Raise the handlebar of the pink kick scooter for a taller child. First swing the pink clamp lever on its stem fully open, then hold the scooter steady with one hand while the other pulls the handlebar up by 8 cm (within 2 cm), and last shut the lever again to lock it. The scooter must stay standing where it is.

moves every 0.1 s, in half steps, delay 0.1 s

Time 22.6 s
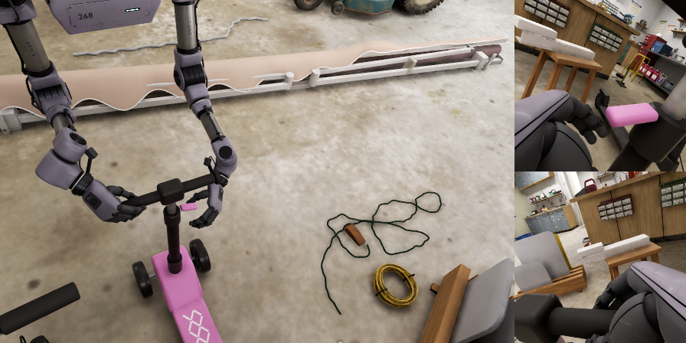C551 R449716386568563537548500412016t514529624i522565626m505555626r489549620l471553609e372696464 L482760406423549458452500588052t515486624i524420625m505418625r486422622l465419610e471694505

L454534473
Rt507540481i498472488m500488494r500500501l499499500 L459524477502500498500
Rt506533487i498476491m500491495r500501501l499500500 L469516482
Rt506531488i498477492m500491496r500502501l499500500 L477512487500500498500
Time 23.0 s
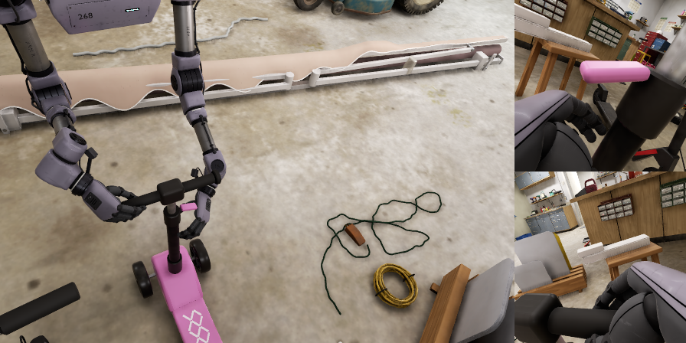C551 R449716386568563537548500412016t515529624i522565626m505555625r489549620l471553609e372696464 L473768400424549458452500588057t515489624i524418625m505417626r486417622l464417610e470693496

Rr500502501l499500500
Rr500501500l499499500 L496502498
hold
Rr500499499l499499500
Rr500498499l499500500 Lt500496500i500502500m500502500r500502500l500501500
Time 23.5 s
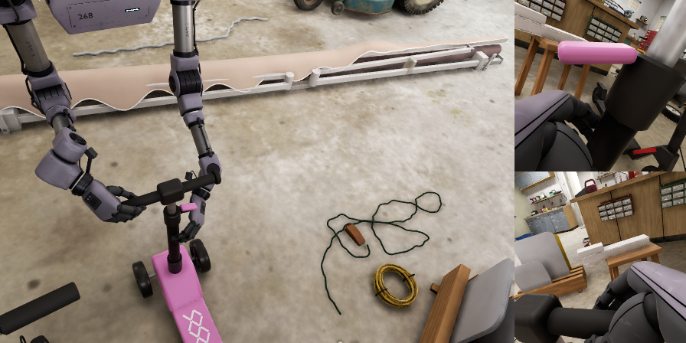C551 R449716386568563537548500412017t515528624i522565626m505555626r489551621l471553609e372696464 L469769399424550458452500588057t515489624i524418625m505417626r486417622l464417610e469692494

Rl499500500 Lt500493500i500505500m500505500r500505500l501504500
Rl499500500 Lm500505500
Lt500495500i500505500m500505500r500505500l501504500
Lt500496500i500505500m500506500r500505500l501504500
Lm500506500r500505500l501504500
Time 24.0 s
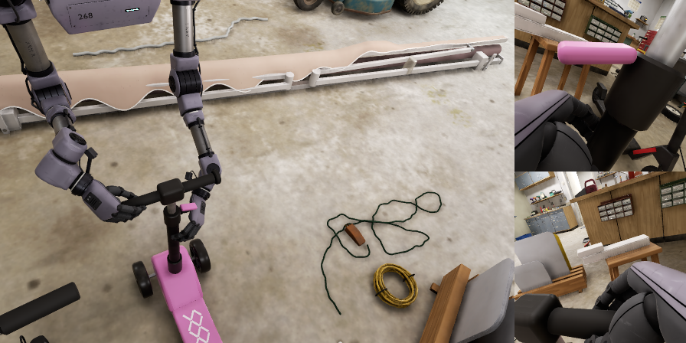C551 R449716386568563537548500412017t515528624i522565626m505555626r489550620l471553609e372696464 L469769399424550458452500588045t515482624i523423625m505422626r486422622l465421610e469692494

Lt500497500i500504500m500500499r500505500l501504500
Lt500496500i500504500m500499499r500505500l501504500
Li500499500r500502500l501504500
Lt500496500i500499500r500500499l501504500
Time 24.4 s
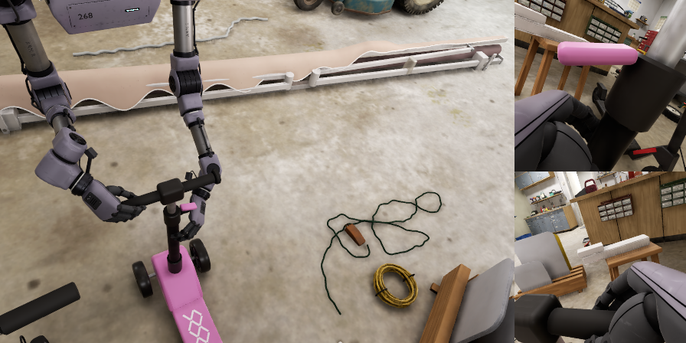C551 R449716386568563537548500412017t515528624i522565626m505555626r489550620l471553609e372696464 L469769398424550458452500588039t515479624i523427625m505423625r487428622l466426610e469692494

Rt506536484i498476490r500499500l499499499 Lt500496500l501504500
Rt506535485 Lt500496500l501504500
Rt505532487i498478491m500492496l499499500 Lt500499500l501505500
Rt505532488r500501500l499501500 Lt501485496i499509499m500505499l500498500
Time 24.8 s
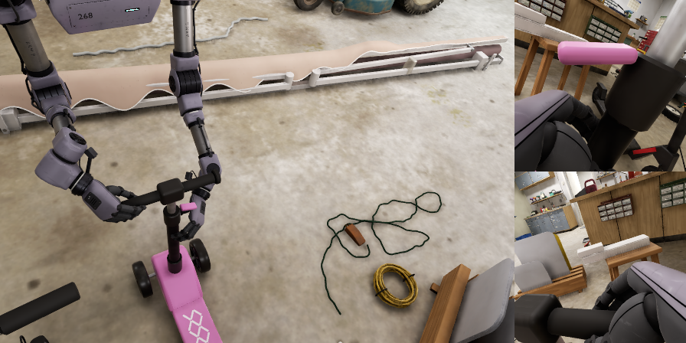C551 R449716386568563537548500412017t515528624i522565626m505555626r489549620l471553608e372696464 L469769399424550458452500588036t515475625i523425625m505422625r487427621l467431610e469692494

Lt503469488i499518496m500509498r500504500
Rt506536484i498476490m500491495l499500500 Lt505458479i498524493m500513496r500506499
Rt507540482i498474489m500490495r500498499 Lt505462483i498521494m500512497
R500490500t507543478i498472487m500489494 Lt504469488i499518495m500511498l500501500
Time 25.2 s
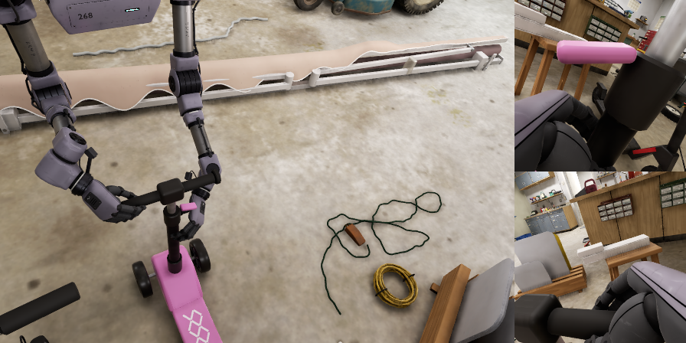C551 R449716386568563537548500412017t515528624i522565626m505555626r489550620l471554608e373696464 L469769399424550458452500588031t515471624i523427625m505424625r487427621l467430610e469692494

R500478500i498471487 Lt504468486i498520494
R500464498m500488494l500499500 Lt505463483i498522494m500512497
R500452498t508542479l500499500 Lt505459480i498524493m500513496r500507499
R502444498
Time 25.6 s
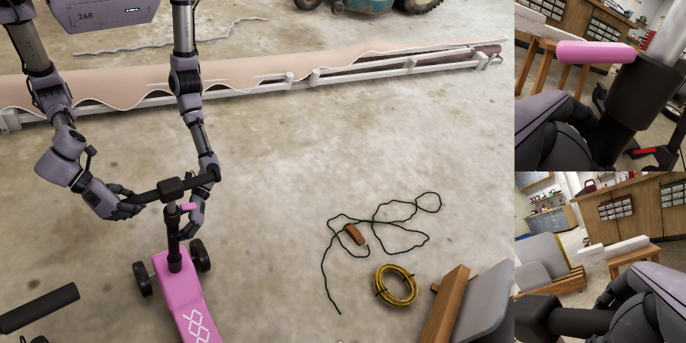C551 R449713387568563537548500412016t514529624i522565626m505555626r489549619l471553609e373696464 L469769399424550458452500588031t515472624i523428625m505424625r487427621l467430610e469692494

R502442498
R500440496
R498446498 Lt505463483i498521494m500512497
R500458498 Lt506459479i498524492m500513496
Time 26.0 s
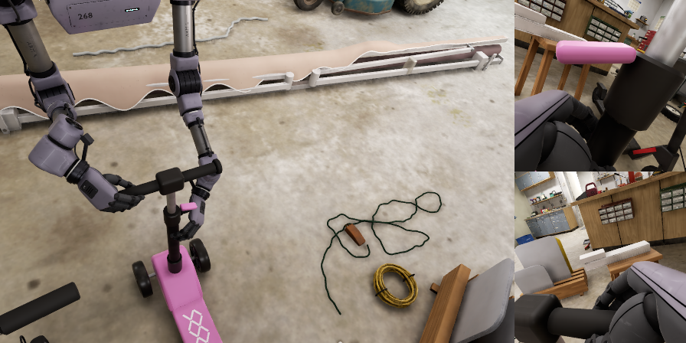C551 R449702387568563537548500412016t514529624i522565626m505555626r489549619l471553609e376695463 L469769399424550458452500588031t515472624i523428625m505424625r487427621l467430610e469692494

R500468498
R500482498
R500490498 Lt505459480
hold
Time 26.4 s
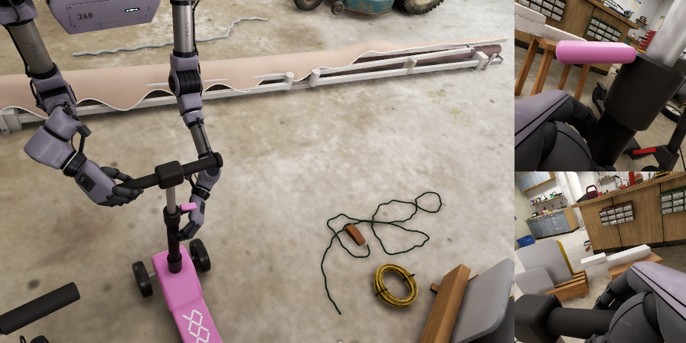C551 R449696387568563537548500412016t515529624i522565626m505555626r489549619l471553609e377695461 L469769399424550458452500588031t515471624i523428625m505424625r487427621l467430610e469692494

hold
L504498500502500498500t504468486i499518495m500510497r500505499
Lt501489497i500506499m500504499r500502500
Lt500501500i500499500m500499500r500499500
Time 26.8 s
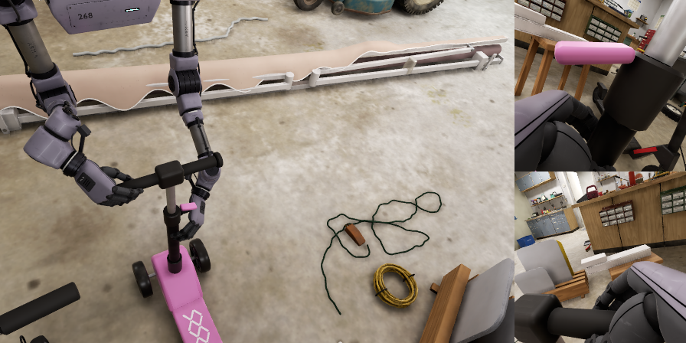C551 R449696386568563537548500412016t515529624i522565626m505555626r489549619l471553609e377695461 L469769399425551459452500588031t515472624i523428625m505424625r487427622l467430610e468692494

L506500500l500499500
L508500502r500499500l500498500
L512498505t500500499i500499500m500499500r500499500
Rr500500501l499499500 L523488509t500502500i500498500m500497500r500497500l499496500
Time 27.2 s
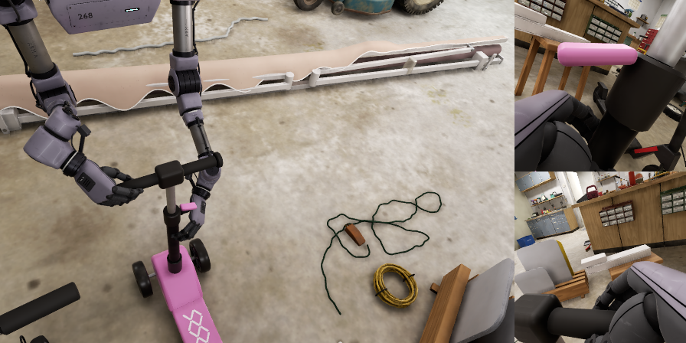C551 R449696386568563537548500412016t515529624i522565626m505555626r489549619l471553609e377695461 L470769399425551459452500588036t515475624i523425625m505423625r487426622l467429610e468692494

L539476514t500507500i501494500m500493500r499494500l498493500
L555464523498500502500t500512500i501492500m500493500r499493500l498492500
Rr500502501l499499500 L564454530t500509500i500495500m500496500r500496500
L564440530498502504500i500500499m500499500r500499500
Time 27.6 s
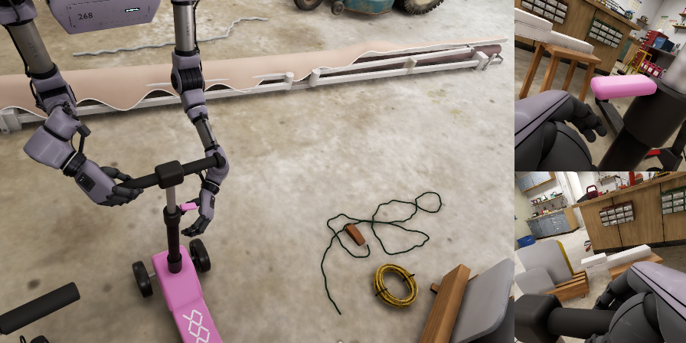C551 R449696386568563537548500412016t515529624i522565626m505555626r489550621l471553609e377695461 L479764403424550458452500588052t515483624i524418626m505416625r486419622l465421610e470693500

L558426528i500503500m500502500r500501500
L551412519i500503500
Rm500489494r500499499l499500500 L540406509498500504500m500503500r500501500
L523420489m500503500
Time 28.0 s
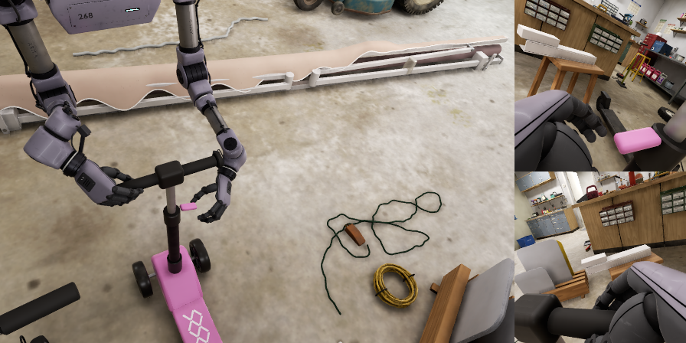C551 R449696386568563537548500412016t515529624i522565626m505555626r489551621l471553609e377695461 L490748408423549459453500588053t515486624i523420625m505417625r486420622l465420610e473695510

L514442475m500503500
Rr500497499l499499500 L505466460498502502500
L501492458
L496516470500500502500
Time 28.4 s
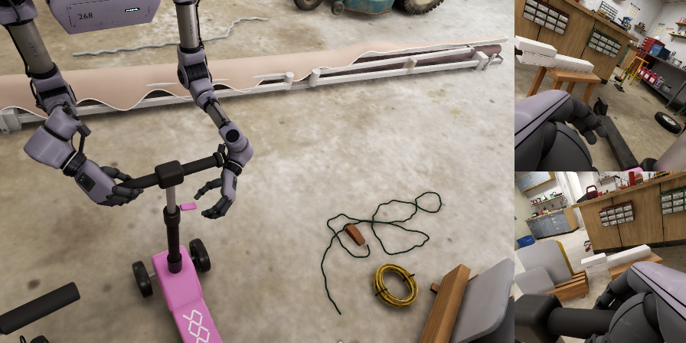C551 R449696387568563537548500412016t515529624i522565626m505555626r489549620l471553609e377695461 L492737403422547459453500588051t515486624i523421625m505420625r486420622l465420610e474695510

Rr500501501l499499500 L493532484
L490540493
Rr500502501l499500500 L490540493
L485538491
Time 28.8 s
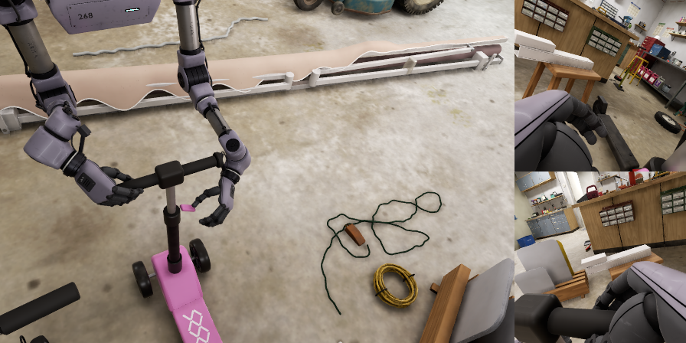C551 R449696386568563537548500412016t515529624i522565626m505555626r489550621l471553609e377695461 L491744400422547459453499588051t515486624i523421625m505420625r486420622l465420610e474694505

L481532489
L477526487
Rr500499499l499499499 L477520487
L479512487t500499500
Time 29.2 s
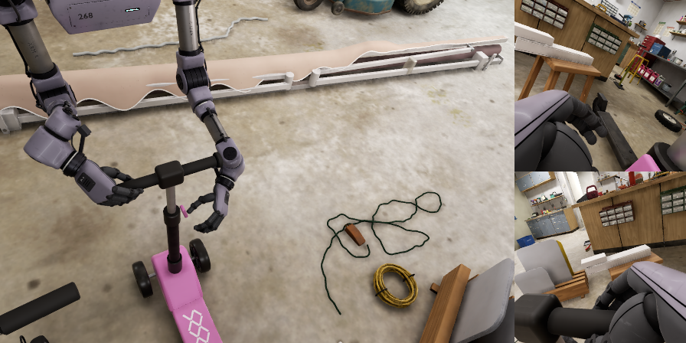C551 R449696386568563537548500412016t515529624i522565626m505555626r489551621l471554609e377695461 L487750398422547459453500588051t515486624i523421625m505420625r486420622l465420610e474693501

Rr500498499l499498499 L483506489
Rr500497499l499499500 L479502489t501499501
Rl499500500 L477502489
L479502489t503499501
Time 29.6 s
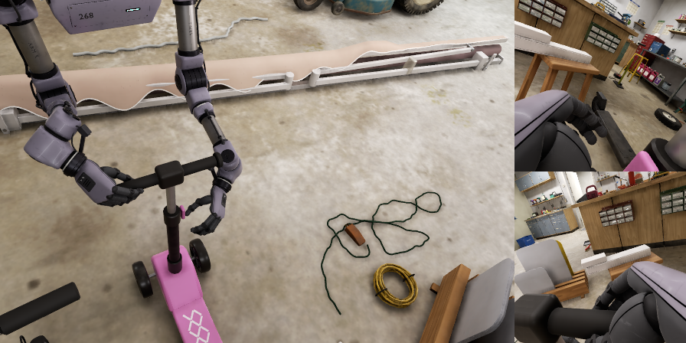C551 R449696386568563537548500412016t514529624i522565626m505555626r489549620l471552608e377695461 L485751396422548459454500589051t512486624i523421625m505420625r486420622l465420610e473693499

Rr500501500l499500500 L479502489t505499501
Rl499500500 Lt507498501
Rl499500500 Lt508497501
Rr500498499l499500500 L479502491t509497500
Rt509542479r500497499l499500500 Lt510497500
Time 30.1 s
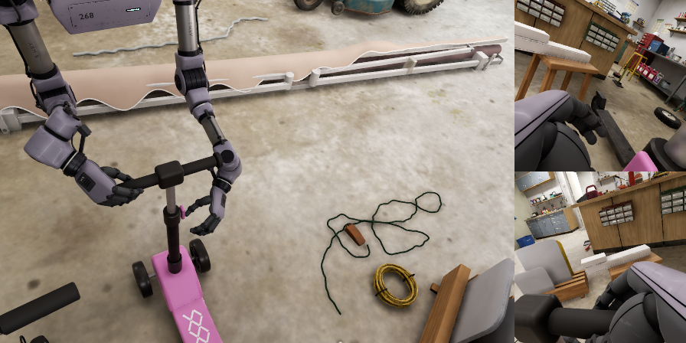C551 R449696386568563537548500412016t514529624i522565626m505555626r489550620l471553608e376695461 L485751396422548460454500589052t510487625i523421625m505420625r486420622l465420610e472693498

R500502500t506533487i498477491m500492496r500498499l499500500 L481500491t511497500
Rt502512497i499492498m500497499r500501500 L486500493498496502500
R502500500t499500500i500501500m500501500r500502501 L494498498t512497501
Rt500499500r500502501l500501500 L506496502500496500500t513497501
Ri500501500m500501500r500502500 L518494507502496498500
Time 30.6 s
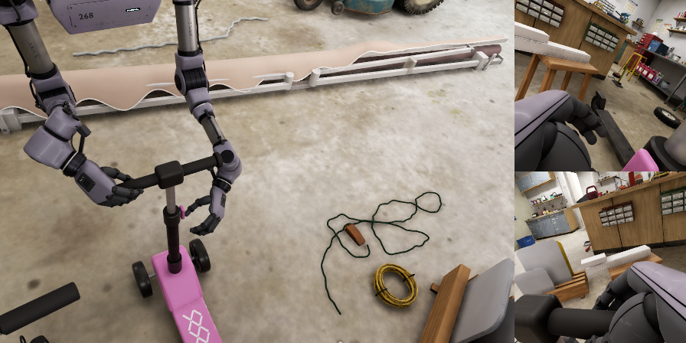C551 R449696386568563537548500412019t514527624i522566626m505556626r489550620l471553608e377695461 L485751397422548460455500589051t513486624i523421625m505420625r486420622l465420610e473693499

R500502498t501500500m500501500r500502500l500502500 L527492514502496496500
Rt501498499i500502499m500503499r500504500l499503500 L537494520502498494500t499500500
Rt501496499i501506499m500509499r499510501l498509501 L543492523502498494500t493502499
R502500498t501494500i501510499m500513499r499512501l497515501 L543490523504498494500t492502499
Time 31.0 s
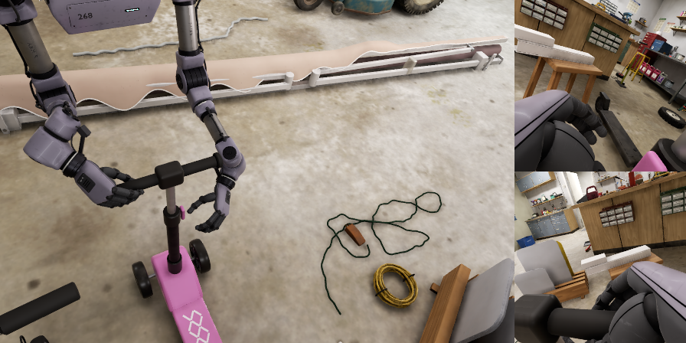C551 R449696386568563537548499412022t514526624i522568626m505558626r489552620l470555608e377695461 L490750399424551460453500588048t523484625i523421625m505420625r486420622l465420610e474693502

Rt500493501i501511500m500517499r499515501l497514501 L541488523504500494500
Rt500492501i501509500m500513500r499516501l498512501 L541488523504500494500
R496490498t500491500i501508500m500511500r499513501l497513500 L543488523502500494500
R490476493t500492500i501507500m500508500r499514500l497512500 L543488525502500494500
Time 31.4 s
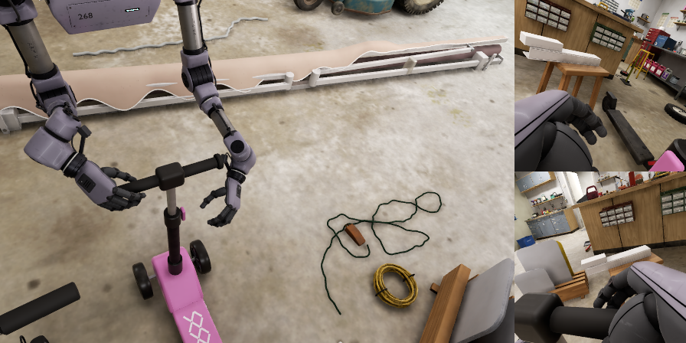C551 R450696386568563537548500412045t515518624i523580625m505576625r487570621l467572610e377695461 L499748404426555461453500588050t515486624i523421625m505420625r486420622l465420610e478693506

R481460489t500495500i500504500m500505500 L541486523502500494500
R473450484i500501500 L537486520502500494500
R463444480i500498500 L531488516502500496500
R459446477 L527488514502500496500
